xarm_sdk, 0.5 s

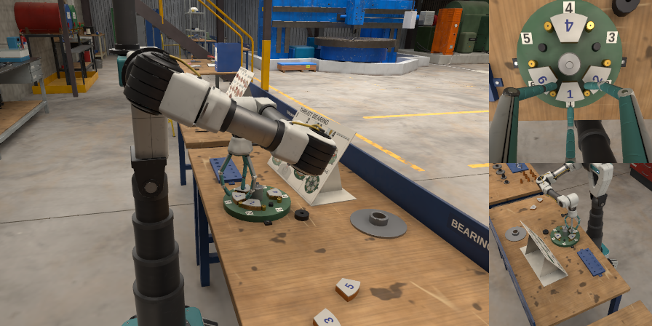R 300 86 880, -1 0 -100, -55 -83 1, 63, tips 0 -39 199, 34 20 200, -30 18 200. Base. Camera -19 -991 1434, 28 89 -37, 96 -29 1
arm.set_servo_cartesian([300.1, 86.3, 880.2, 179.4, 0.5, -33.5])
arm.set_gripper_position(304)
arm.move_thumb(0.0, -39.0, 199.4)
arm.move_index(33.8, 19.5, 199.7)
arm.move_middle(-30.3, 17.7, 199.7)
base.move(0.0, 0.0, 0.0)

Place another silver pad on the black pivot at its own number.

arm.set_servo_cartesian([329.2, 20.4, 987.9, 179.2, 0.4, -52.2])
arm.set_gripper_position(302)
arm.move_thumb(0.0, -37.4, 199.6)
arm.move_index(32.8, 18.7, 199.9)
arm.move_middle(-32.0, 18.6, 199.7)
base.move(0.0, -0.1, 0.0)
